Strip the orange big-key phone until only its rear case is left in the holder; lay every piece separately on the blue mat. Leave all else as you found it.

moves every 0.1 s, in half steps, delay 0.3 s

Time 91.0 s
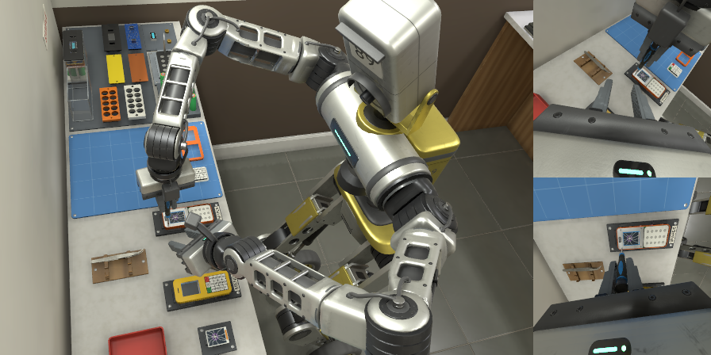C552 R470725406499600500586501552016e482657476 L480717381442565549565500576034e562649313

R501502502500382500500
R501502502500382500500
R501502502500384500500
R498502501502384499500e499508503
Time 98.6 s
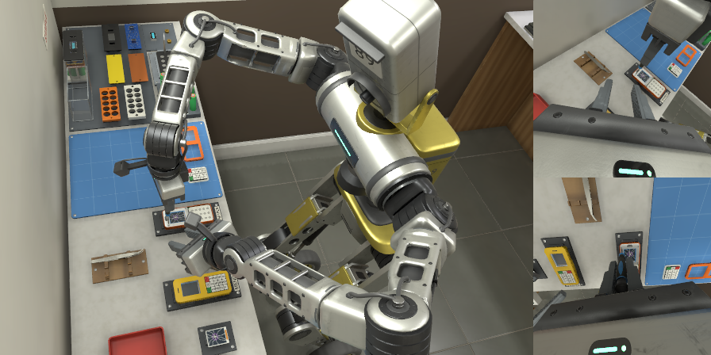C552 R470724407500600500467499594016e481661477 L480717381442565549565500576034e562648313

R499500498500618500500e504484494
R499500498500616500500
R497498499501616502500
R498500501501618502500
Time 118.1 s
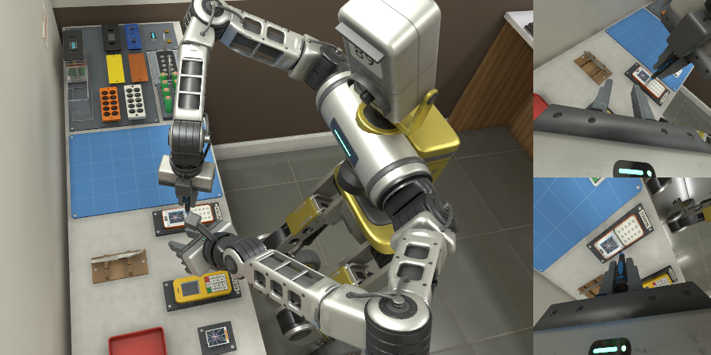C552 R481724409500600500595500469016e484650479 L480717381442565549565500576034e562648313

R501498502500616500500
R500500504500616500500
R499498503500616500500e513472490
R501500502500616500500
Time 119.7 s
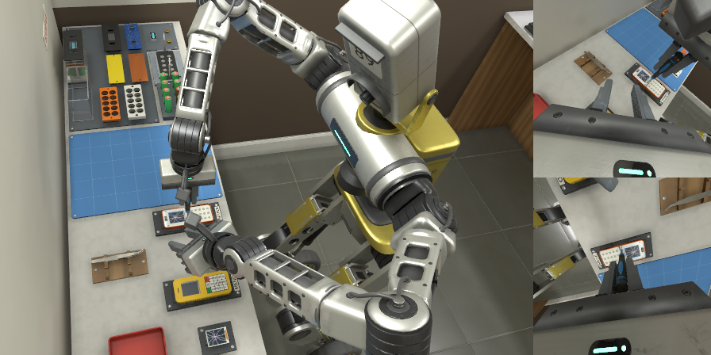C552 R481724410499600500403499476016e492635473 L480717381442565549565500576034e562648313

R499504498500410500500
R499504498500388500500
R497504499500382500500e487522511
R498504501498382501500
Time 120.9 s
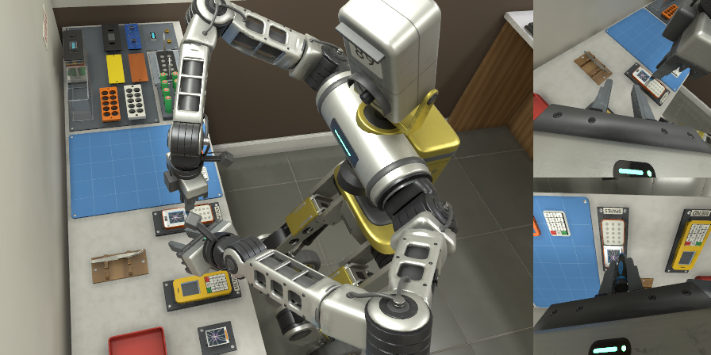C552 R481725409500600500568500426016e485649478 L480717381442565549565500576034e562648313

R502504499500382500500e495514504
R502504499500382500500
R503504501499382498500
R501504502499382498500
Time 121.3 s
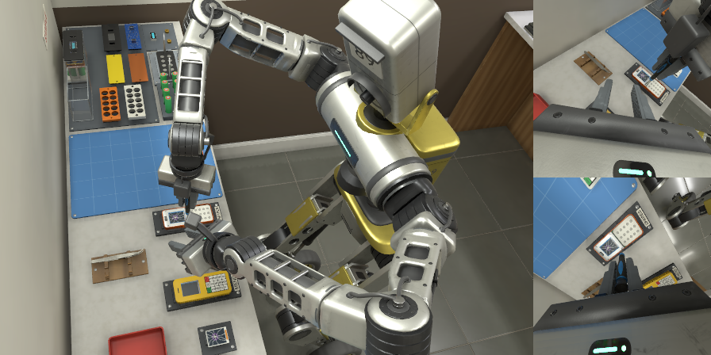C552 R481725409500600500600500493016e484652479 L480717381442565549565500576034e562648313

R501504502497380499500
R501504502500382500500e497512508
R501504502500382500500
R501504502500382500500
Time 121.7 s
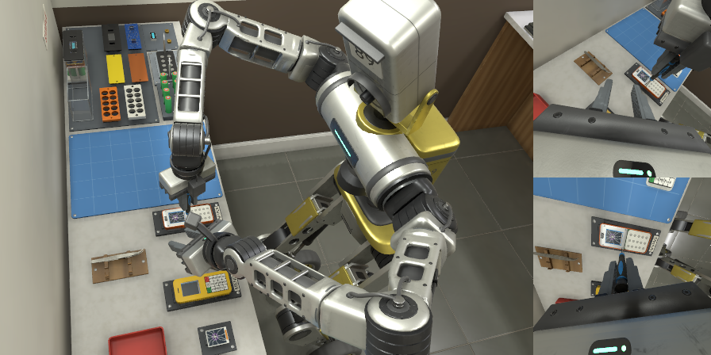C552 R482725409500600500570500572016e483655479 L480717381442565549565500576034e562648313

R501504502500382500500e498510505
R501504502500382500500
R499504503500382500500
R499504503499382498500
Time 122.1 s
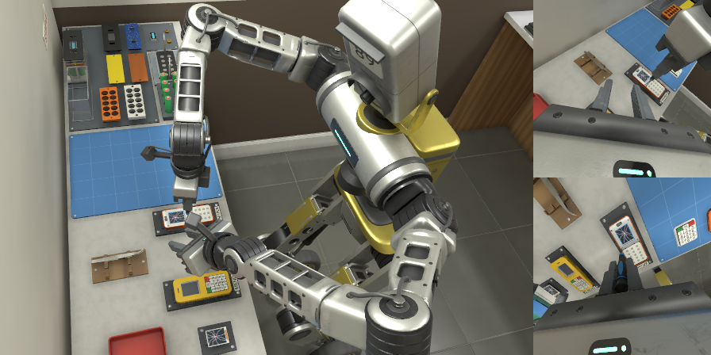C552 R482725409500600500491500600016e482658480 L480717381442565549565500576034e562648313

R499504503499390498500
R500500500500430500500e500500500
R500494500500480500500
R500494500500542500500
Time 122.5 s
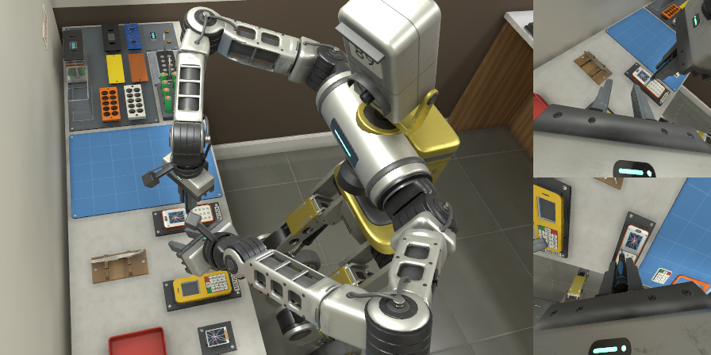C552 R481725410500600500418500558016e481661481 L480717381442565549565500576034e562648313

R500496500500590500500
R502498499500612500500
R501498497500616500500e503484497
R501500497500618500500
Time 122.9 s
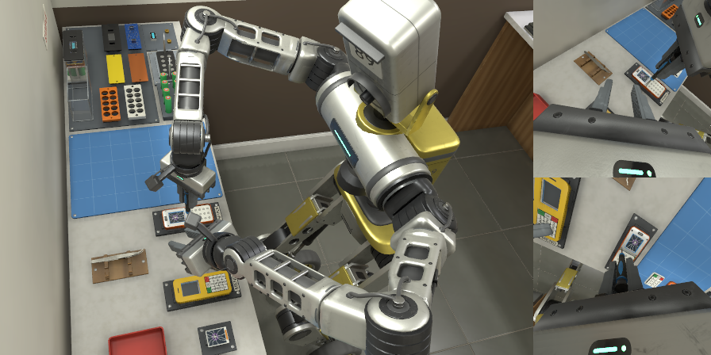C552 R481725410500600500427500568016e482660481 L480717381442565549565500576034e562648313

R499500498500618500500
R499500498500616500500
R499498498500616500500e505482496
R499498498500618500500
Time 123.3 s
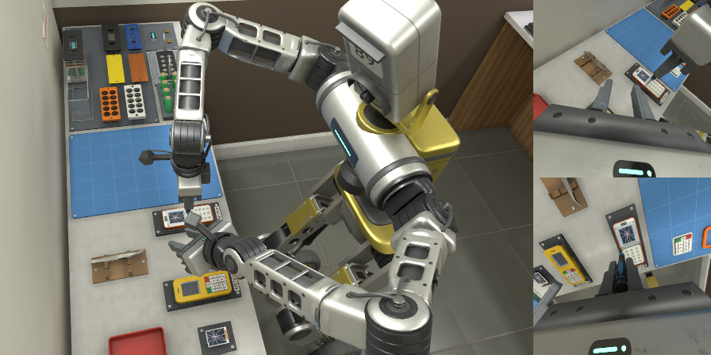C552 R482724409500600500505500600016e482657481 L480717381442565549565500576034e562648313

R499500498500618500500
R500500500500616500500e505482496
R498500501502616499500
R497498499500618500500
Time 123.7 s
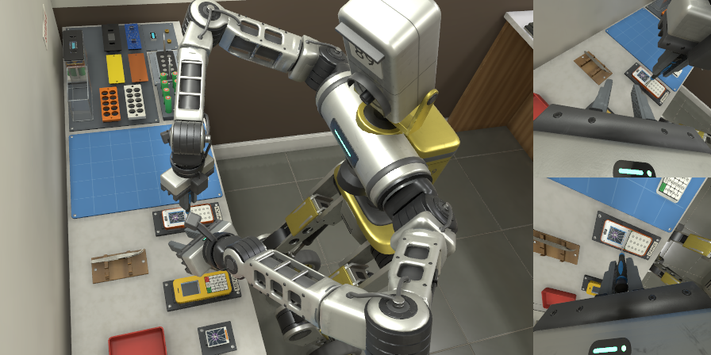C552 R481724409500600500579500561016e483654480 L480717381442565549565500576034e562648313

R498500501500618500500e507482495
R498500501500616500500
R500500500500616500500
R498498501500618500500e509476495
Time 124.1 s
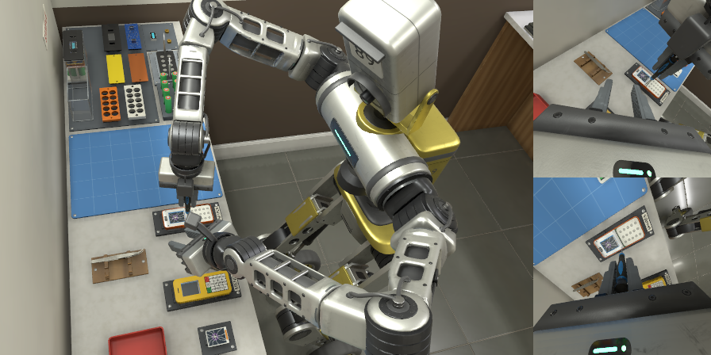C552 R481724409500600500599500489016e484652479 L480717381442565549565500576034e562648313

R499498503500618500500
R499498503500616500500
R501500502502616499500
R501500502502616499500e515472488
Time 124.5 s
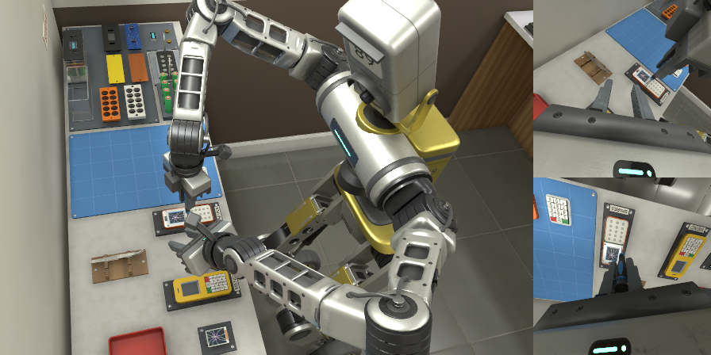C552 R481724409500600500556500417016e485647478 L480717381442565549565500576034e562648313

R501500502500618500500
R501498502500618500500
R503500501500616500500
R502500499500616500500
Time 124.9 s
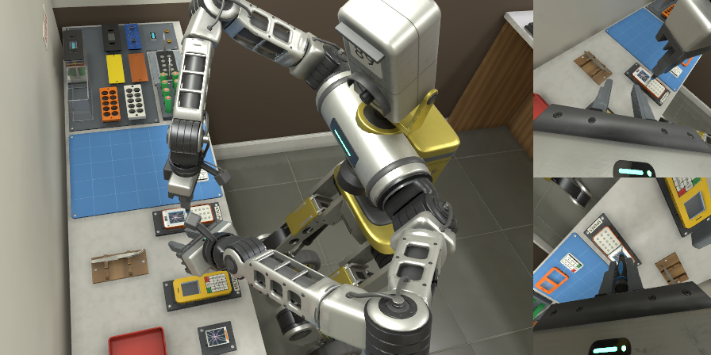C552 R481724410500600500463500407016e489640476 L480717381442565549565500576034e562648313

R502500499502610499500
R500498500502570499500
hold
hold
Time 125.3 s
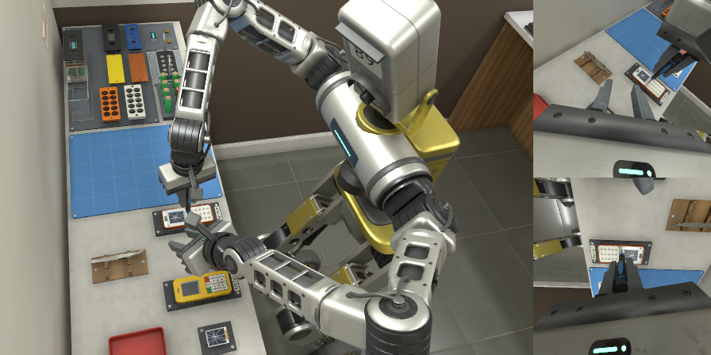C552 R481724410500600500406500466016e492635472 L480717381442565549565500576034e562648313

hold
hold
R501508502498502501500
R499514503498494501500
R498512501500452500500
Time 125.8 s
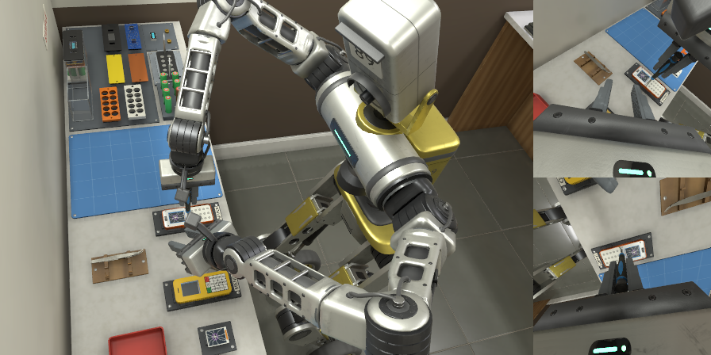C552 R481724410500600500403500477016e492634472 L480717381442565549565500576034e562648313

R497504499500408500500
R499504498500388500500
R499504498498384501500e485524512
R499504498498382501500
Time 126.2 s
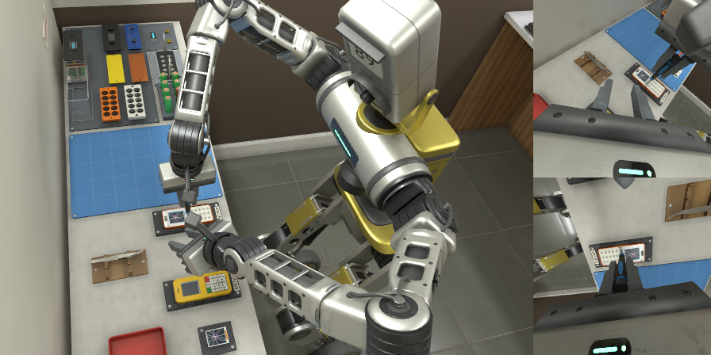C552 R481725410500600500411500455016e491636473 L480717381442565549565500576034e562648313

R500504500500382500500
R499504498500382500500
R499504498500382500500
R499504498500382500500
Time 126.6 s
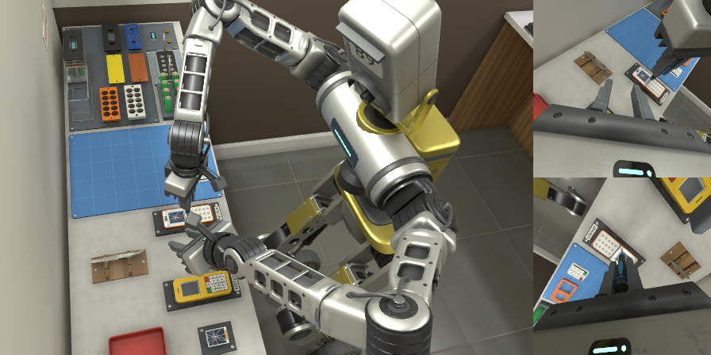C552 R481725410500600500486500401016e487643476 L480717381442565549565500576034e562648313

R502504499500382500500e492520507
R502504499498382501500
R502504499500382500500
R502504499500382500500
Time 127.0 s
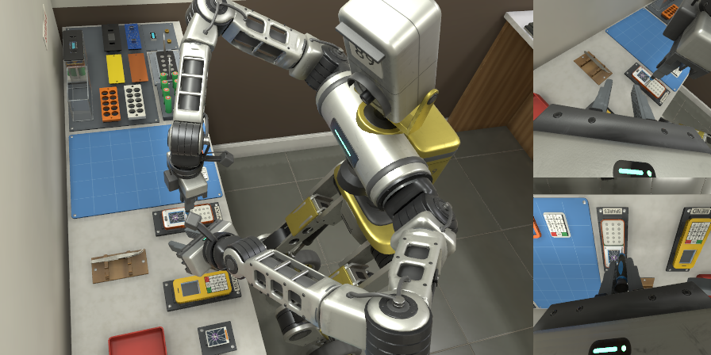C552 R481725409500600500558500418016e485647477 L480717381442565549565500576034e562648313

R502504499500382500500e494516507
R503504501500382500500
R503504501500382500500
R503504501501382497500
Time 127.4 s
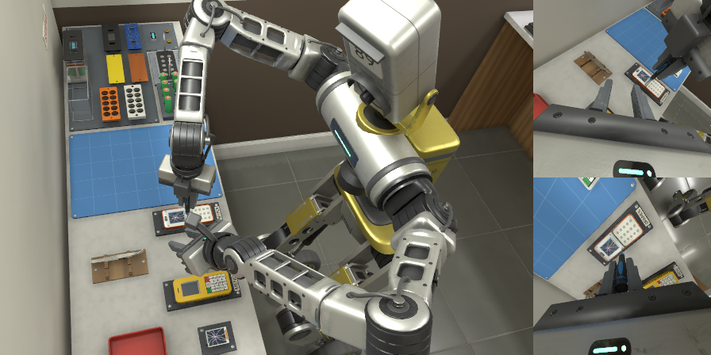C552 R481725409499600500600501491016e484651479 L480717381442565549565500576034e562648313

R501504502501382497500e496514501
R501504502500382500500
R501504504500382500500
R501504504500382500500
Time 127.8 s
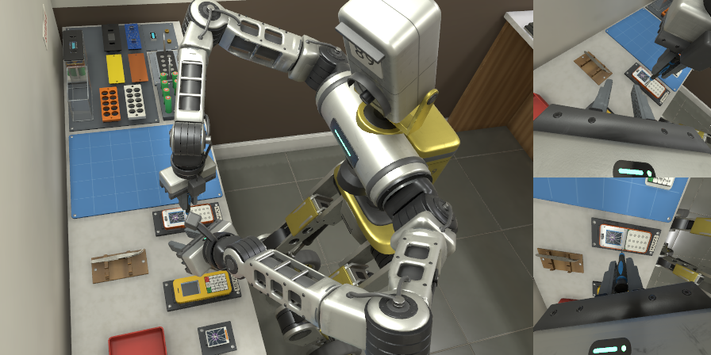C552 R481725409500600500572501570016e483655480 L480717381442565549565500576034e562648313

R501504502502382499500
R501504502503382501500e497510499
R499504503500382500500
R499504503500382500500
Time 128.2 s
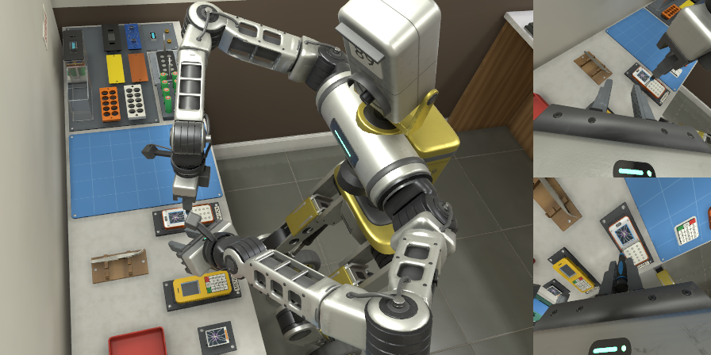C552 R482725410500600499493501600016e482658481 L480717381442565549565500576034e562648313

R499504503500390500500
R499500503503430501500e500500500
R499494503503482501500
R500494500500544500500
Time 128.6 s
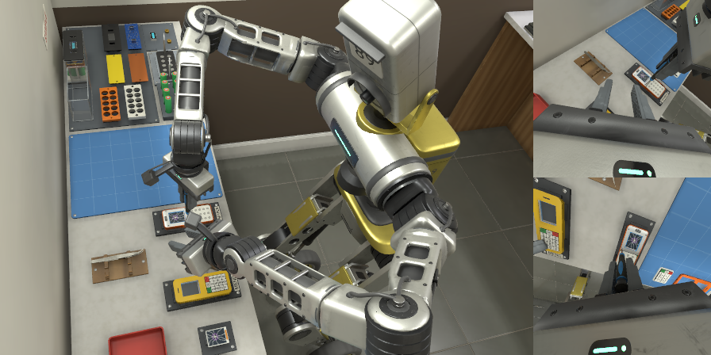C552 R481725410500600499420501560016e481660482 L480717381442565549565500576034e562648313

R501496497499590498500
R501498497500612500500
R501498497500616500500e504482494
R502500499500616500500
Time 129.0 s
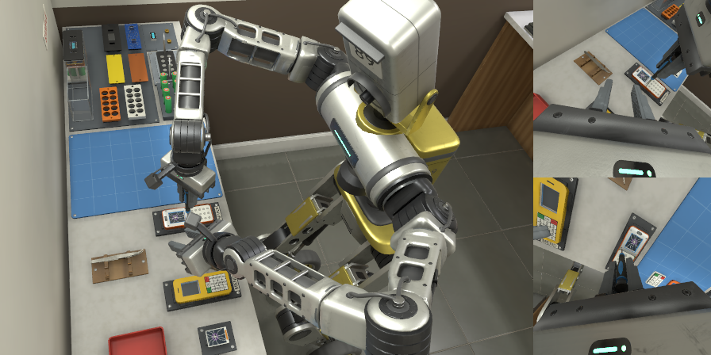C552 R481725410500600499422500563016e482660482 L480717381442565549565500576034e562648313

R499500498500616500500
R499500498499618498500
R499498498499618498500e505482496
R499498498500616500500
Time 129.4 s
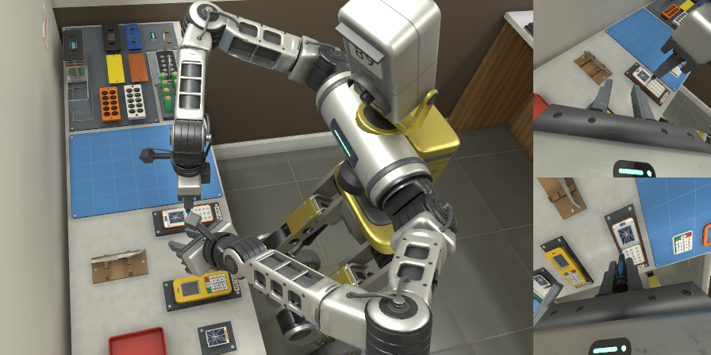C552 R482724410500600500497500600016e482657481 L480717381442565549565500576034e562648313

R499498498500616500500
R500500500500616500500
R497500499500616500500e506480493
R498500501500616500500
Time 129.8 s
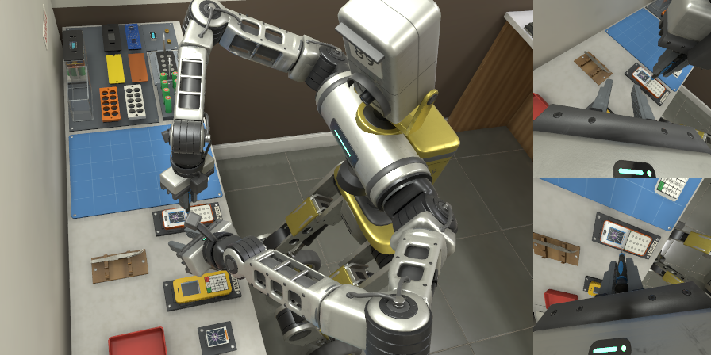C552 R481724409500600500574500567016e483654480 L480717381442565549565500576034e562648313

R497498499500618500500
R500500500499618498500
R498500501500616500500e509476495
R499500503500616500500
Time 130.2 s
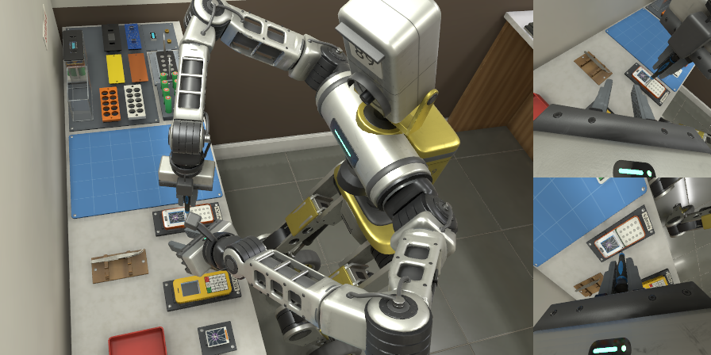C552 R481724409500600500599500487016e484650479 L480717381442565549565500576034e562648313

R499498503500616500500
R499500503501616497500
R500500500499616498500e513474489
R501500502500618500500
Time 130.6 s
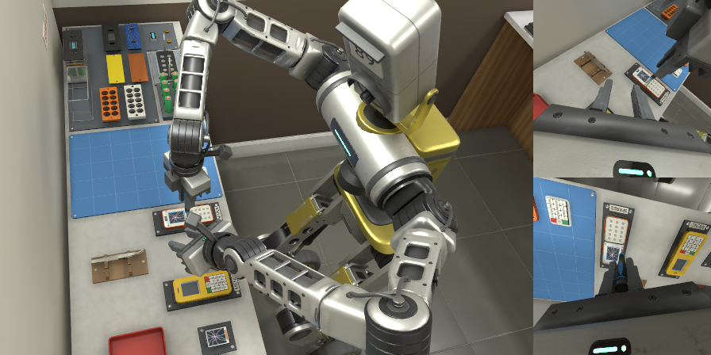C552 R481724409500600499554500416016e486646478 L480717381442565549565500576034e562648313

R501498502500618500500
R501498502502616499500
R501500502502616499500
R503500501500616500500
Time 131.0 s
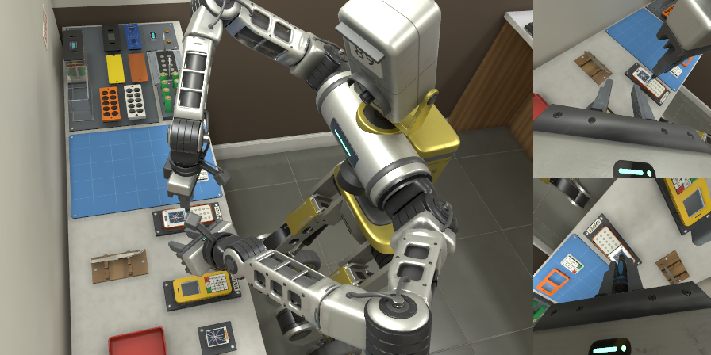C552 R481724410500600499471499404016e488641476 L480717381442565549565500576034e561648313

R503500501500608500500e521470483
R500498500500568500500
R499498498500526500500
R500500500
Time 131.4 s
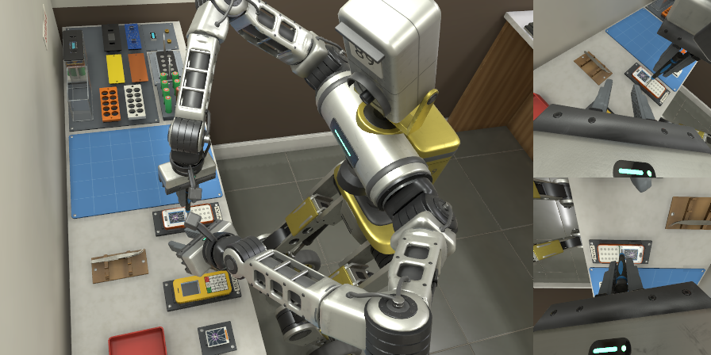C552 R481724410500600500409500459016e491635473 L480717381442565549565500576034e562648313

hold
hold
R500508500
R502514499499490498500
R502510499499450498500
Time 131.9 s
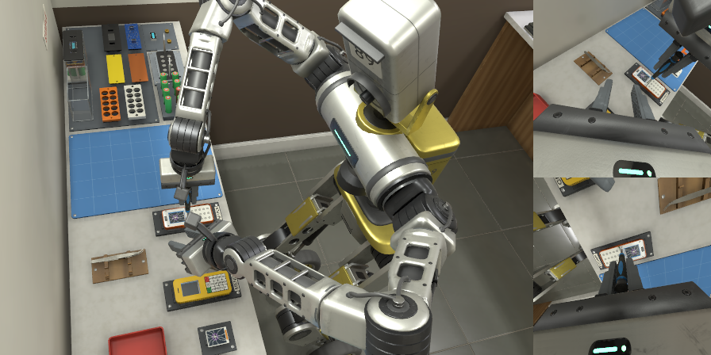C552 R481724410500600500402500479016e493633471 L480717381442565549565500576034e562648313

R499504498500408500500
R497504499500388500500
R497504499500384500500
R497504499498382501500
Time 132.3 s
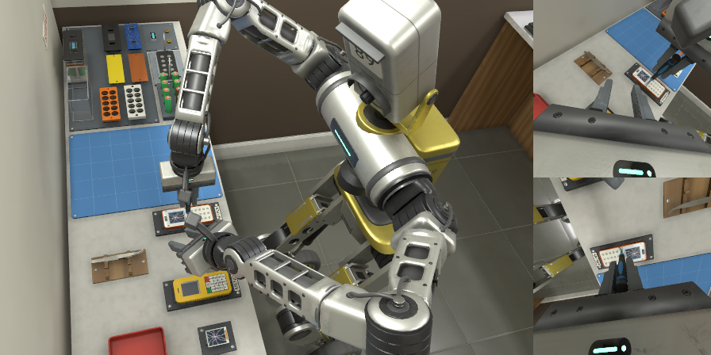C552 R481725410500600500410500456016e491636473 L480717381442565549565500576034e562648313

R499504498498382501500
R499504498498382501500e488522509
R499504498500382500500
R499504498500382500500
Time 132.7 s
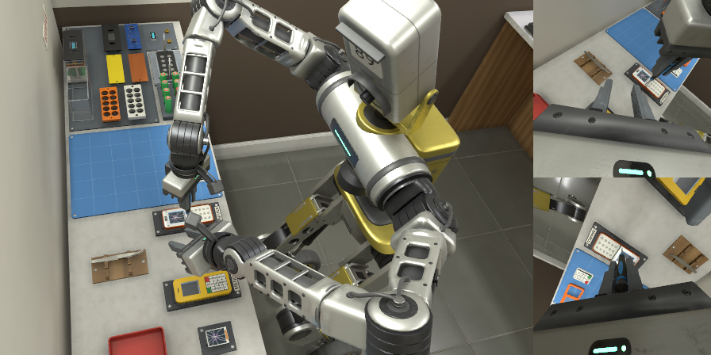C552 R481725410500600500464500407016e488641475 L480717381442565549565500576034e562648313

R500504500497382499500
R502504499497382499500
R502504499500382500500e493518505
R502504499500382500500
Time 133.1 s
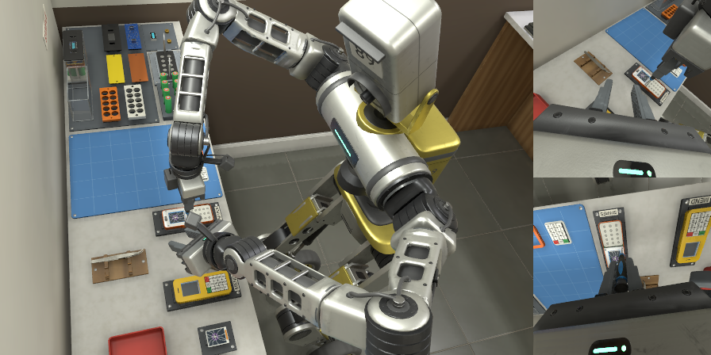C552 R481725409500600501548501412016e486646477 L480717381442565549565500576034e562648313

R502504499499382498500
R503504501499382498500
R503504501499382498500e495516504
R503504501500382500500
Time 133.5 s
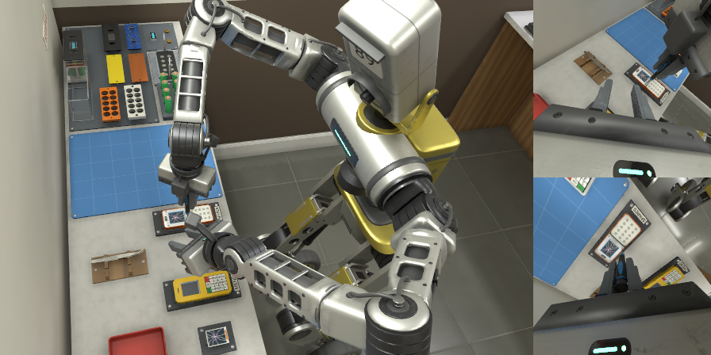C552 R481725409500600500598500479016e484650478 L480717381442565549565500576034e562648313

R503504501500382500500
R503504503499382498500
R501504504499382498500e496516506
R501504504500382500500
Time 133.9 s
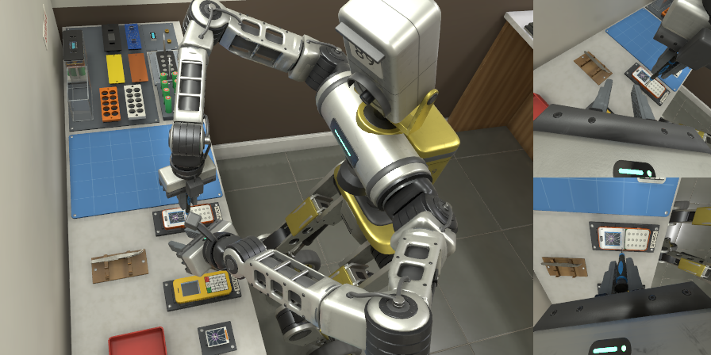C552 R481725409500600500579500561016e483654479 L480717381442565549565500576034e562648313

R501504502502382499500
R501504502502382499500
R499504503500382500500e498510505
R500504504500382500500
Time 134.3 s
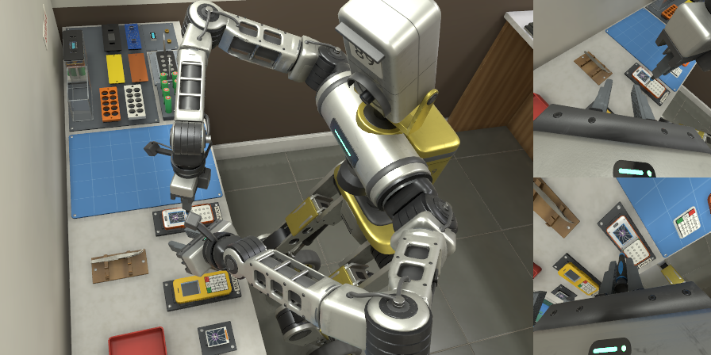C552 R482725409500600499505501600016e482657481 L480717381442565549565500576034e562648313

R499504503500390500500
R499498503502430499500
R499494503502480499500
R499494498500542500500
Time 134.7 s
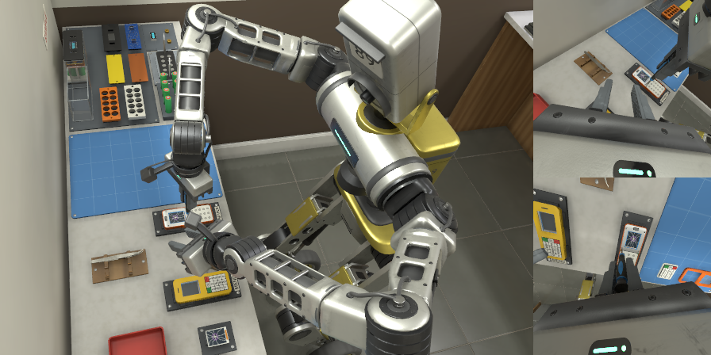C552 R482725410500600499427500568016e482660482 L480717381442565549565500576034e562648313

R501496497500592500500e503484497
R501498497500612500500
R501498497500616500500
R502500499500616500500
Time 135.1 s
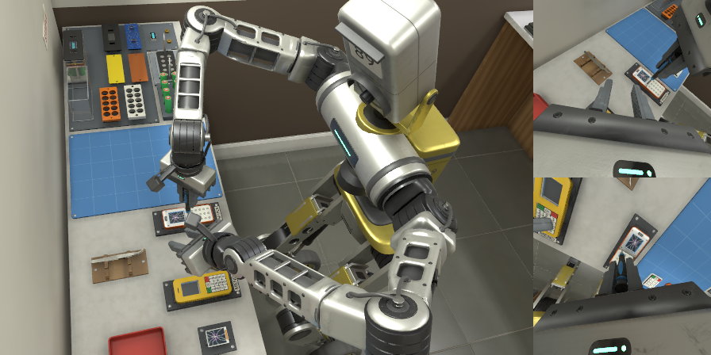C552 R481724410500600500422500563016e482659481 L480717381442565549565500576034e562648313

R500500500500618500500e505482496
R499500498500618500500
R499498498500616500500
R499498498500616500500
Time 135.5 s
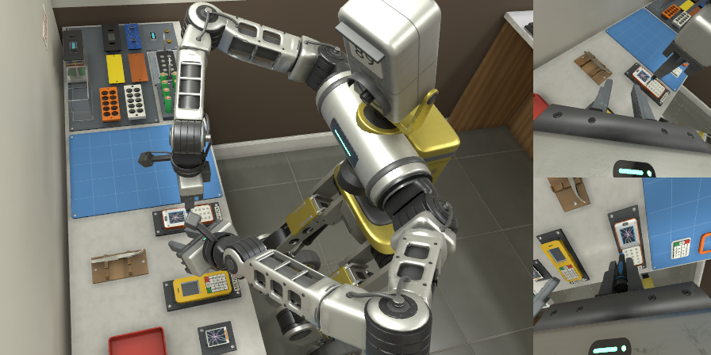C552 R482724410500600500486500599016e482658481 L480717381442565549565500576034e562648313

R499500498500618500500e505482492
R497500499500618500500
R497498499500616500500
R498500501500616500500e507480495
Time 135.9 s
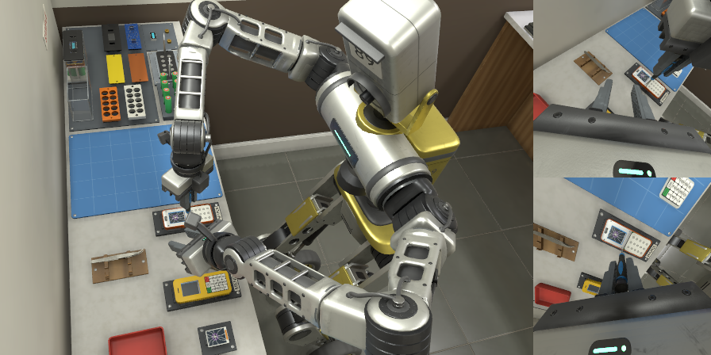C552 R482724409500600500566500575016e483654480 L480717381442565549565500576034e562648313

R498500501500616500500
R500500500500618500500
R498498501500618500500e510478492
R499498503502616499500
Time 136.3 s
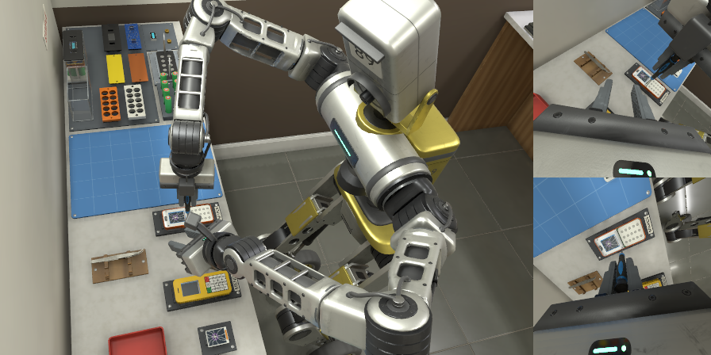C552 R481724409500600500599500487016e485649479 L480717381442565549565500576034e562648313

R498498501500616500500
R500500500500618500500
R501500502500618500500e513472490
R501500502500616500500
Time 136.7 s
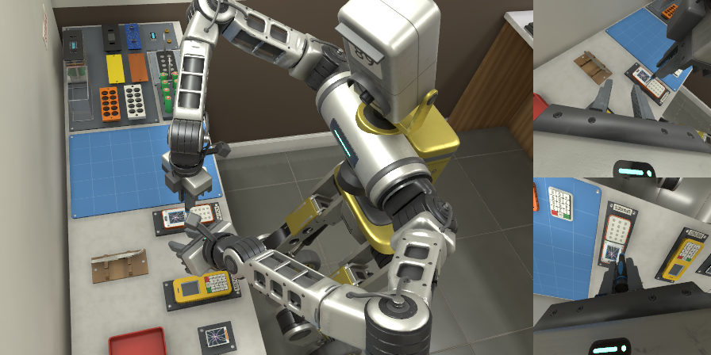C552 R481724409500600500554500416016e487645477 L480717381442565549565500576034e562648313

R501500502500616500500
R501500502502616499500
R501498502502616499500
R503498501500618500500e521466483
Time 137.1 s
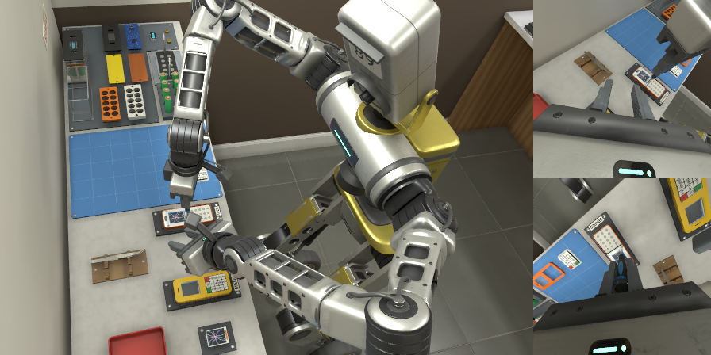C552 R481724410500600500470500405016e489639475 L480717381442565549565500576034e562648313

R503500501500610500500
R500500500500568500500
R500500500500524500500
R500500500500504500500
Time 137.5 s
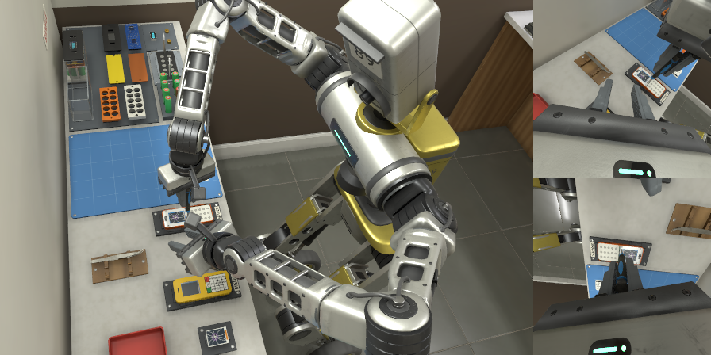C552 R481724410500600500413500451016e492634472 L480717381442565549565500576034e562648313

hold
hold
R500506500
R499512498500492500500
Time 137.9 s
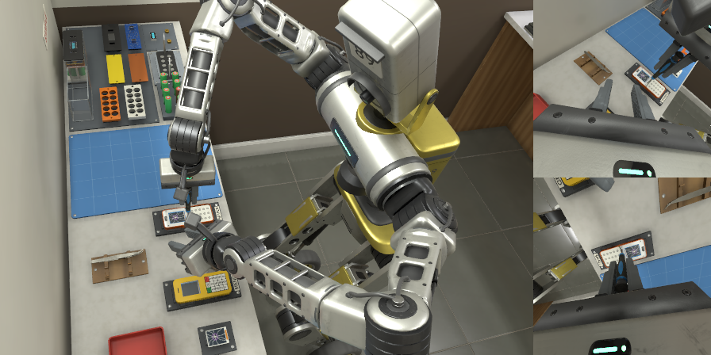C552 R481724410500600500402500480016e494632471 L480717381442565549565500576034e561648313

R499510498500452500500
R499504498500408500500
R498502501500388500500
R498502501499384498500
